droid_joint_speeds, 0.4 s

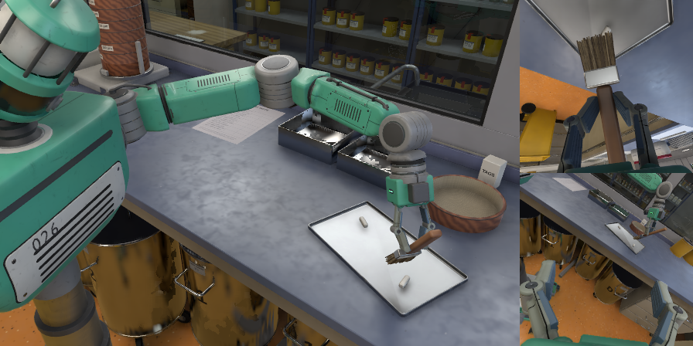R joints 154 85 27 133 -28 -39 99, 364 -237 234, 16 91 -37, 97 -7 25, 116. L joints 101 35 79 69 -69 -65 149, 685 229 150, 24 -37 -90, 88 47 4, 22. Torso joints 346. Base. Camera 620 -475 736, -28 79 -54, 95 32 -1

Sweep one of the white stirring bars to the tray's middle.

[0.00, 0.00, 0.00, 0.01, -0.01, 0.00, 0.01, 0.00, -0.25, -0.15, 0.20, -0.36, 0.10, 0.22, -0.11, 1.00, 0.002, 0.000, 0.000, 0.002]
